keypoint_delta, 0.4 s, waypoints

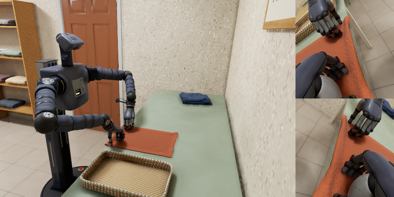R -198 673 1109, 1 100 0, 48 0 88, 47, tips 15 16 124, 21 77 125, 3 78 126, -13 78 121, -27 80 109. L -137 674 1310, 0 100 0, 7 0 100, 47, tips 15 -15 125, 21 -77 125, 4 -78 125, -13 -78 122, -27 -80 109. Base. Camera 691, 1 33 95, 100 -2 0

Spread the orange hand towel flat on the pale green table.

R500501500497499496502499504t501500500i501500500m500500500l500500500 L500501500500499496500499505t500499500i500500500m500500500r500500500l500500500 B493500500
